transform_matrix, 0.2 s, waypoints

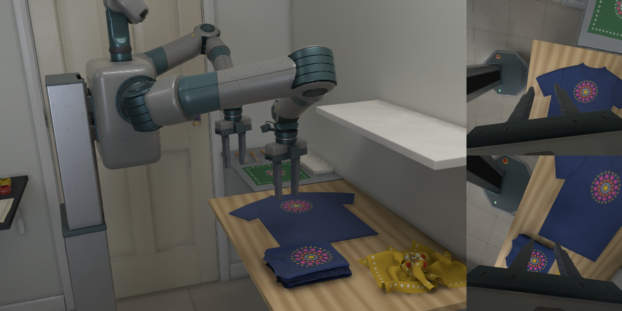R 484 -201 185, -1 0 -100, 97 23 -1, 52. L 438 133 191, -1 1 -100, 97 23 0, 52. Base. Camera -137 -1486 764, 32 90 -30, 94 -35 -5
right matrix: -0.229 0.973 -0.006 0.484 0.973 0.229 0.001 -0.201 0.002 -0.005 -1.000 0.185; gripper: 0.052
left matrix: -0.229 0.974 -0.005 0.438 0.974 0.229 0.007 0.133 0.008 -0.004 -1.000 0.191; gripper: 0.052
base: 0.000 0.000 0.000

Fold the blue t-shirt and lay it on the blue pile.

right matrix: -0.100 0.995 0.002 0.483 0.995 0.100 0.000 -0.205 0.000 0.002 -1.000 0.143; gripper: 0.047
left matrix: -0.100 0.995 0.001 0.430 0.995 0.100 -0.002 0.123 -0.002 0.001 -1.000 0.148; gripper: 0.048
